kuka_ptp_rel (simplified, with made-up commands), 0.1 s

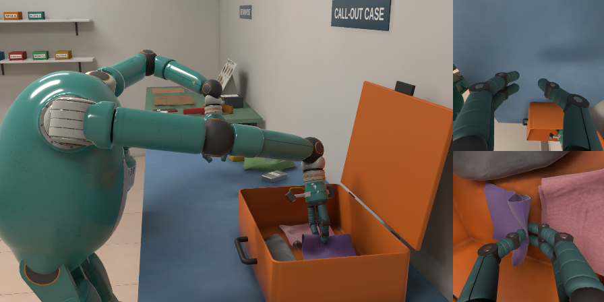R joints 93 22 -89 32 -104 85 122, 644 -223 841, 5 -43 -90, 2 90 -42, 0, tips 0 -12 146, 12 5 146, -12 5 146. L joints 89 87 -84 114 -69 60 40, 420 251 934, 1 -34 -94, 100 1 1, 30, tips 0 24 146, 12 -23 147, -12 -23 146. Torso joints 467. Base. Camera 231 -1382 1419, 13 95 -27, 99 -14 -1

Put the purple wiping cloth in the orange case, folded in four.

R: PTP_REL {A1 0.11, A2 -0.14, A3 0.02, A4 -0.11, A5 0.03, A6 0.12, A7 0.03}
R: GRIP(8.1)
R: SET_thumb({thumb_x 0.0, thumb_y -14.0, thumb_z 4.0})
R: SET_index({index_x 0.0, index_y 14.1, index_z 3.0})
R: SET_middle({middle_x 0.0, middle_y 14.0, middle_z 2.9})
L: GRIP(30.4)
